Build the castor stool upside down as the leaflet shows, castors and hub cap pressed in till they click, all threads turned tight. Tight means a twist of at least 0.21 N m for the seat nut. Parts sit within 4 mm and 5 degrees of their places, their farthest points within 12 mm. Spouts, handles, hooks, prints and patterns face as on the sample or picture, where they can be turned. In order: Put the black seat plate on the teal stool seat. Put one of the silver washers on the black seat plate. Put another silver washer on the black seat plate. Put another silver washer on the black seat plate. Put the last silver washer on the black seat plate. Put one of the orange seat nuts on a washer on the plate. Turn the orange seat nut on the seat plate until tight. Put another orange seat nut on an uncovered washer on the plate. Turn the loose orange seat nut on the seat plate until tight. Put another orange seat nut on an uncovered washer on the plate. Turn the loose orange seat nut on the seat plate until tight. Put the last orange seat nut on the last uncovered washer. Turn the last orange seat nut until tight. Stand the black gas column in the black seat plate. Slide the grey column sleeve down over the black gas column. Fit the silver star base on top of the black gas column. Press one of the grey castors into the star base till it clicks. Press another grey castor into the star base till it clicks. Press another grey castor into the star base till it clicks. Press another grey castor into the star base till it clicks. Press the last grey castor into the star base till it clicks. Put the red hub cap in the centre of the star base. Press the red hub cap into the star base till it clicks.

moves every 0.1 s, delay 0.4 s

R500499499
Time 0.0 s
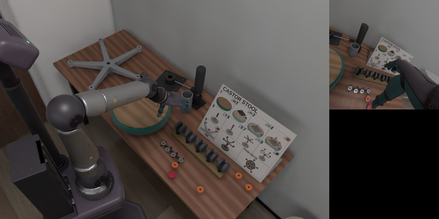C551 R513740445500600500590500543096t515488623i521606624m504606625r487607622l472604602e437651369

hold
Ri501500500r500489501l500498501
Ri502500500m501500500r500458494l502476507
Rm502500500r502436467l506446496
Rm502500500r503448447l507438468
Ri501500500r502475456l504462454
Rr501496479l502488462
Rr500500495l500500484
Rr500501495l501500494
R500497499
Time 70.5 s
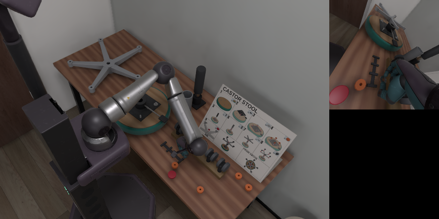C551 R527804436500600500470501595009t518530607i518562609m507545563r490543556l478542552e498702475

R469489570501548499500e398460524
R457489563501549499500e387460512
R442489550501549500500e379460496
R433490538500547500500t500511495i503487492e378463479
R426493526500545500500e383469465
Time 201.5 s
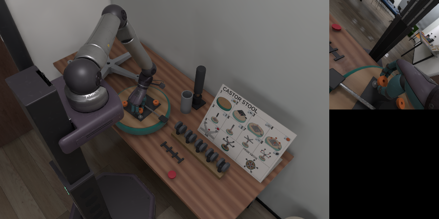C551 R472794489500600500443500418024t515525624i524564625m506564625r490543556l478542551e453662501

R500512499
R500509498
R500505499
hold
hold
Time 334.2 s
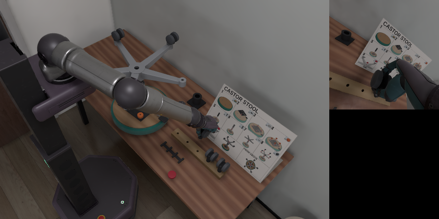C551 R553776442500600500583500556040t516516624i525563625m506577625r490543556l478542551e478661395

B476443501
B476442501
B476444500
B478448500
B481454500
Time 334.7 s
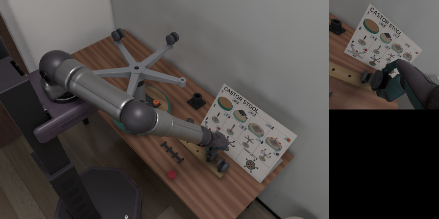C551 R563777414500600500583500556040t516516624i525563625m506577625r490543556l478542551e488661368

B484462500
B488472500
B493483500
hold
hold
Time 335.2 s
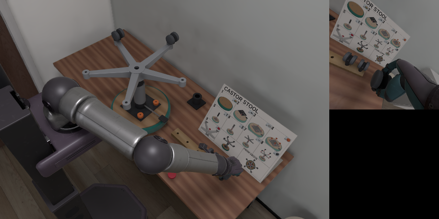C551 R573777386500600500583500556040t516516624i525563625m506577625r490543556l478542551e498661340

R497491503 B500500500
R494483503
R485473508500501500500
R474467517
R461461529500502500500
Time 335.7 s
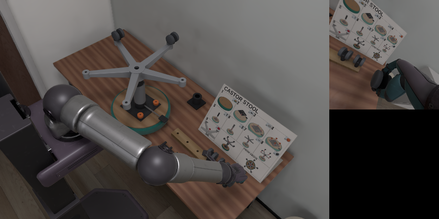C551 R574776383500600500583500556040t516516624i525563625m506577625r490543556l478542551e499660336

R451458535500503500500
R445458539500505500500
R442459540500506501500
R441461541500508501500t502536489m500483496
R440462542500511501500
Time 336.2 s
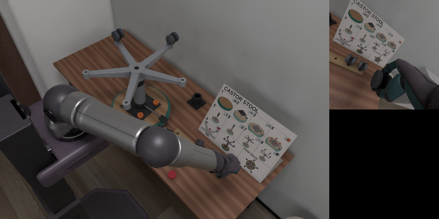C551 R561760392500600500584500554040t516516624i525563625m506577625r490543556l478542551e501638343

R439463543501514500500e486449567
R439464543501516500500
R439465542500518501500
R439466542500520501500
R439467543500523501500
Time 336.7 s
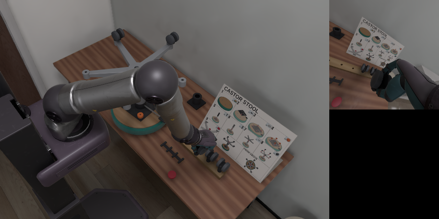C551 R535744410500600501592499540040t515516624i525563625m507578625r490543556l478542551e498611370

R439467543500525500500e453468565
R440468541501526500500e449471555
R441470540501526500500e448476544
R442471540501526501500e451480535
R441471542501526501500e457485526
